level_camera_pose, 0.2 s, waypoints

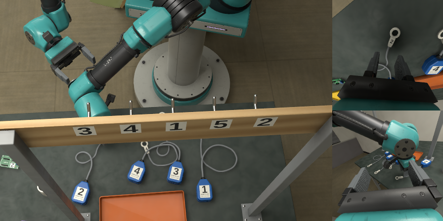R -246 1161 678, 72 3 -70, -70 1 -72, 94. L -189 1321 519, -1 100 -1, 84 0 -54, 39. Camera 1379, 2 91 42, 100 -2 0
R439790420572503430430501428094 L453830380499600499584500446039

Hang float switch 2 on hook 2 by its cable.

R438790420 L452832379499600499584500445022
